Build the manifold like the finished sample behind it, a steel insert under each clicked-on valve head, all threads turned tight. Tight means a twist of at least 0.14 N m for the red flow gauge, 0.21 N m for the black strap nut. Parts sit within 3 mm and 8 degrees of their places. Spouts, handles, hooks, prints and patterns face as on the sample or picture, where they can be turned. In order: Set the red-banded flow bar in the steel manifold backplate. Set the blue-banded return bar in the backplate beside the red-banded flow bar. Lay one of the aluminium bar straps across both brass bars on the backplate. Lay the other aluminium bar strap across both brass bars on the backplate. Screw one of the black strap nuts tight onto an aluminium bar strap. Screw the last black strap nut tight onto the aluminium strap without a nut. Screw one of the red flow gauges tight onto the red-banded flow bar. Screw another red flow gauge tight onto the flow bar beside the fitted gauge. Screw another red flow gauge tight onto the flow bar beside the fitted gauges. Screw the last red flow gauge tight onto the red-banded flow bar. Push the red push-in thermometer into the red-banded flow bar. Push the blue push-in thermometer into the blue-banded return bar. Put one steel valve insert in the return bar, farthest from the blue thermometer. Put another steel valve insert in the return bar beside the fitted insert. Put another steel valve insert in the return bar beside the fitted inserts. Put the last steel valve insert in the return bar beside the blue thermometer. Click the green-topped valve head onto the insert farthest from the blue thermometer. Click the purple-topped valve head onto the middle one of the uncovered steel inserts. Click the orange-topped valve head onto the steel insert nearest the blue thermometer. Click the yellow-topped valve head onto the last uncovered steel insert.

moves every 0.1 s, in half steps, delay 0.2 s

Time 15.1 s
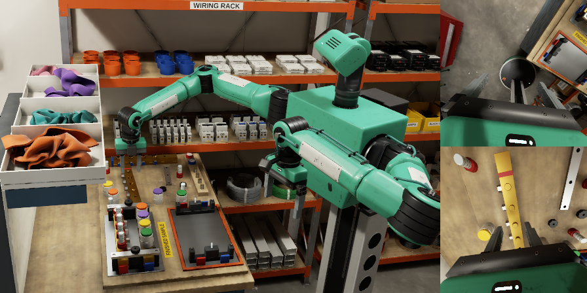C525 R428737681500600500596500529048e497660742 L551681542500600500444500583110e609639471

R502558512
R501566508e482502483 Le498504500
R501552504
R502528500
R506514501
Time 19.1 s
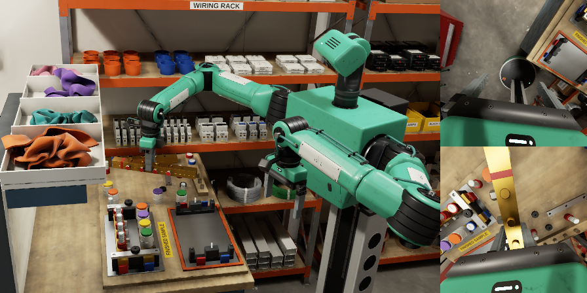C525 R450721660499600500511500599032e495658741 L551681542500600500444500583110e609639471

R529492472500464498500
R529492470500462500500
R529492472500462500500
R530492474500464498500
R530492472500464498500
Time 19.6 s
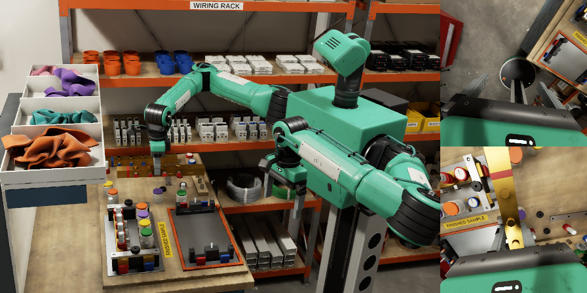C525 R457721652500600500475500597032e493657738 L551681542500600500444500583110e609639471

R529490472500464500500
R529490472500462500500e485488481
R528492474500464500500
R530492472500464500500
R530492472500464500500
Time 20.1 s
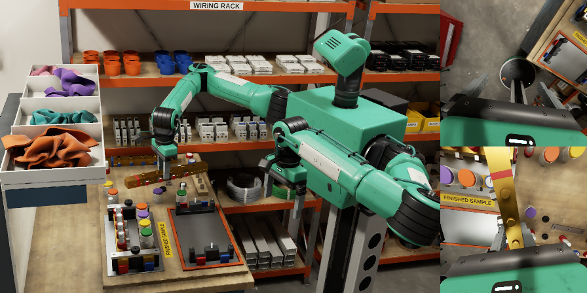C525 R464721645500600500443500582032e489656734 L551681542500600500444500583110e609639471

R529492472502462500500
R528492474502462500500
R528492474500464498500
R530492472500464498500
R530492472500462500500
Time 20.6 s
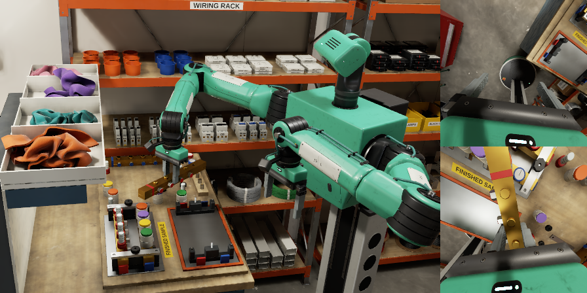C525 R470721639500600500420500560032e486655729 L551681542500600500444500583110e609639471

R529492472500462500500
R528492474502464500500e480488469
R530492472502464500500e480486471
R528490474500464500500
R528492474500462500500
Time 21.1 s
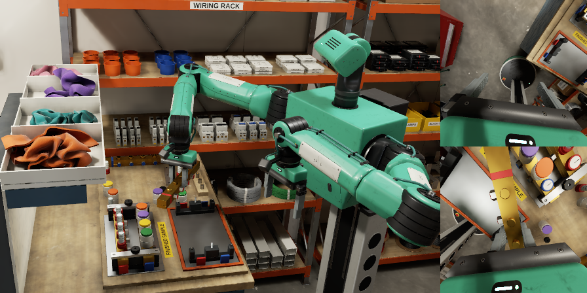C525 R478721631500600500403500525032e481653722 L551681542500600500444500583110e609639471

R528492474502462500500
R530498472502462500500
R528508474500466500500
R521530479500472500500
R514550486500482500500e486512474
